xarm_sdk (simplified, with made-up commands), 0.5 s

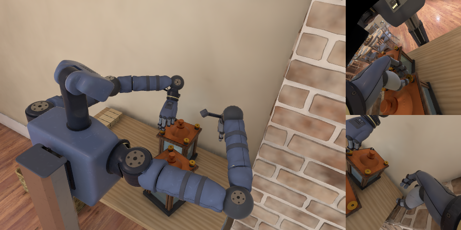R 476 -367 1203, 5 2 -100, 94 34 6, 37, tips 15 21 125, 23 72 125, 6 73 125, -10 40 66, -21 39 59. L 487 -79 1098, -5 -1 -100, 97 24 -5, 13, tips 15 -34 125, 25 -61 126, 6 -62 125, -10 -40 64, -21 -39 58. Base. Camera -450 -606 1994, 71 36 -61, 51 -86 7
right.set_servo_cartesian([476.5, -366.6, 1202.9, 176.7, -0.1, 109.8])
right.set_gripper_position(325)
right.move_thumb(14.8, 20.9, 124.8)
right.move_index(23.4, 72.4, 125.5)
right.move_middle(6.1, 72.7, 125.4)
right.move_ring(-10.1, 40.1, 65.7)
right.move_little(-21.2, 39.4, 59.2)
left.set_servo_cartesian([486.5, -78.5, 1098.0, -176.9, -0.4, 103.7])
left.set_gripper_position(114)
left.move_thumb(14.7, -33.9, 124.7)
left.move_index(25.2, -61.4, 126.0)
left.move_middle(6.4, -62.1, 125.3)
left.move_ring(-9.8, -40.3, 63.7)
left.move_little(-21.1, -38.9, 57.6)
base.move(0.0, 0.0, 0.0)

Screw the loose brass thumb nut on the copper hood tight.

right.set_servo_cartesian([476.5, -365.8, 1203.2, 176.8, 0.0, 109.8])
right.move_thumb(14.6, 20.5, 124.8)
right.move_index(23.4, 72.8, 125.5)
right.move_middle(6.3, 73.1, 125.5)
right.move_ring(-10.2, 40.0, 65.7)
right.move_little(-20.9, 39.4, 59.2)
left.set_servo_cartesian([486.0, -76.1, 1096.6, -176.9, -0.4, 139.6])
left.set_gripper_position(321)
left.move_thumb(15.4, -20.9, 124.7)
left.move_index(24.1, -72.6, 125.4)
left.move_middle(6.4, -72.0, 125.0)
left.move_ring(-9.9, -40.3, 65.7)
left.move_little(-20.8, -39.0, 59.5)
base.move(0.1, 0.0, 0.0)
